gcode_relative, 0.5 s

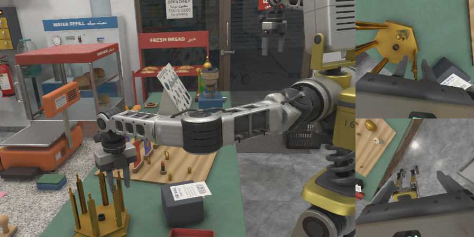R 389 -217 416, 0 0 -100, 0 -100 0, 110. L 368 591 119, 0 0 -100, -15 -99 0, 36. Base. Camera -345 942 603, 72 -60 -34, -65 -76 -5

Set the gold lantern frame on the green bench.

T2 G91 G1 X-0.1 Y0.0 Z-1.4 A0.0 B0.0 C0.0 S0.0
